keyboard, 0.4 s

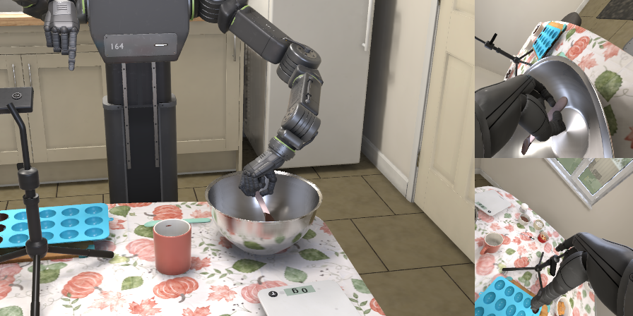R -331 348 1310, 0 100 0, 19 0 -98, 61, tips 13 -11 103, 13 89 104, 5 37 63, -8 34 56, -18 32 50. L 55 684 1365, 1 99 -14, 98 2 20, 4, tips 15 -26 91, 15 -47 91, 5 -38 54, -8 -35 49, -18 -34 44. Camera 772, 1 39 92, 100 -1 0

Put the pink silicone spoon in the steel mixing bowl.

R> x1 L> a1 f36 x4
